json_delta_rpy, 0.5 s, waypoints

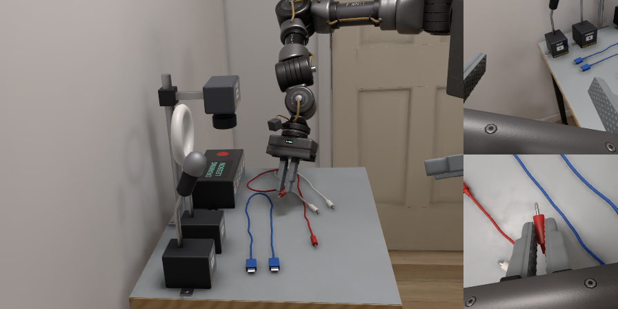R 525 -259 70, 42 32 -85, 61 -79 0, 10. L 523 218 282, 71 -66 -25, -69 -59 -42, 110. Camera 1039 743 578, -34 -88 -35, -92 38 -7

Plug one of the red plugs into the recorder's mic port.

{"right": {"position": {"x": -53.5, "y": -128.0, "z": -2.4}, "rotation": {"roll": 0.3, "pitch": 0.0, "yaw": -40.9}, "grip": 0.00}, "left": {"position": {"x": -0.2, "y": 0.3, "z": -0.1}, "rotation": {"roll": 0.0, "pitch": 0.0, "yaw": 0.1}}}
